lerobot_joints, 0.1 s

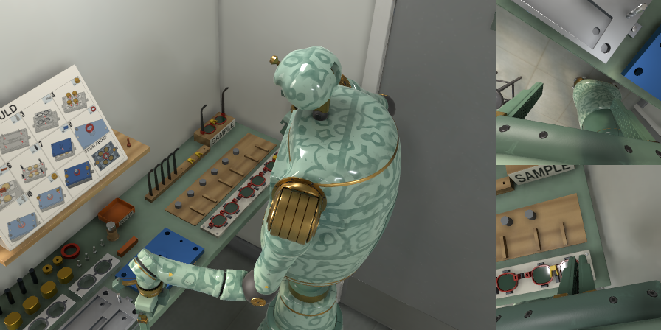R joints -44 40 36 97 72 -60 12, 212 -611 929, 40 -14 -91, -33 -94 0, 4. L joints 10 -5 9 97 41 -131 38, 386 263 910, 0 0 -100, 0 -100 0, 110. Torso joints 499. Base. Camera -93 1138 2321, 18 -73 -66, -97 -26 1
{"right_j1.pos": -43.9, "right_j2.pos": 40.0, "right_j3.pos": 36.3, "right_j4.pos": 97.1, "right_j5.pos": 71.9, "right_j6.pos": -59.9, "right_j7.pos": 12.0, "right_grip.pos": 4, "left_j1.pos": 10.0, "left_j2.pos": -5.3, "left_j3.pos": 9.1, "left_j4.pos": 96.9, "left_j5.pos": 41.3, "left_j6.pos": -131.4, "left_j7.pos": 38.0, "left_grip.pos": 100, "t1.pos": 498.7, "forward.pos": 0.0, "left.pos": 0.0, "turn_left.pos": 0.0}

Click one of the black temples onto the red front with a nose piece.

{"right_j1.pos": -42.1, "right_j2.pos": 39.8, "right_j3.pos": 34.5, "right_j4.pos": 94.4, "right_j5.pos": 71.3, "right_j6.pos": -58.4, "right_j7.pos": 10.3, "right_grip.pos": 0, "left_j1.pos": 10.2, "left_j2.pos": -5.5, "left_j3.pos": 8.8, "left_j4.pos": 96.7, "left_j5.pos": 41.0, "left_j6.pos": -131.5, "left_j7.pos": 38.2, "left_grip.pos": 100, "t1.pos": 498.4, "forward.pos": 0.0, "left.pos": 0.0, "turn_left.pos": 0.0}
